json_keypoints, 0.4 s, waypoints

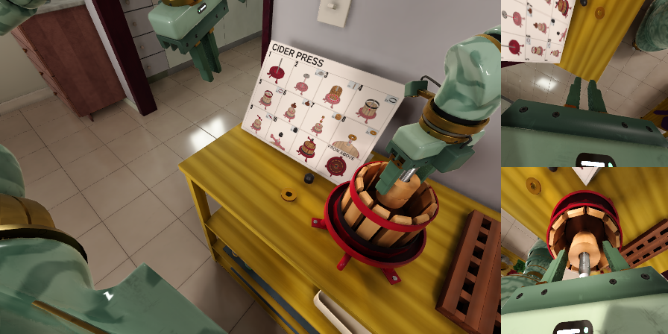R 509 -37 1000, 0 0 -100, 78 -63 0, 66. L 446 328 1130, 25 0 -97, -97 -2 -25, 15. Base. Camera 147 44 1331, 55 37 -75, 55 -83 0
{"right": {"points": [509.4, -37.5, 1119.6, 475.5, -10.3, 999.7, 542.5, -64.3, 999.4]}, "left": {"points": [415.5, 328.4, 1246.1, 429.3, 328.2, 1125.7, 462.7, 328.8, 1134.4]}, "base": [0.0, 0.0, 0.000]}

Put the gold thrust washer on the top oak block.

{"right": {"points": [509.6, -38.2, 1159.6, 475.7, -10.0, 1040.0, 542.3, -64.5, 1039.2]}, "left": {"points": [423.8, 297.9, 1216.1, 416.6, 297.3, 1090.2, 492.0, 298.6, 1109.9]}}
